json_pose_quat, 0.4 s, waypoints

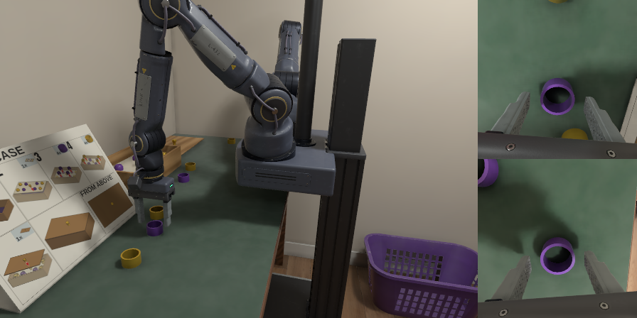R 125 -526 38, -1 0 -100, -100 -2 1, 66. L 330 356 39, 0 -1 -100, 100 2 0, 67. Base. Camera -73 1022 464, 23 -92 -32, -97 -25 2
{"right": {"position": [0.125, -0.526, 0.038], "rotation": [0.001, 0.714, -0.700, -0.004], "gripper": 0.066}, "left": {"position": [0.330, 0.356, 0.039], "rotation": [0.002, 0.700, 0.714, -0.002], "gripper": 0.067}, "base": [0.000, 0.000, 0.000]}

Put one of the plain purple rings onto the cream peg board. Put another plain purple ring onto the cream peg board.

{"right": {"position": [0.125, -0.525, 0.018], "gripper": 0.065}, "left": {"position": [0.331, 0.357, 0.018], "rotation": [0.002, 0.701, 0.713, -0.002]}}
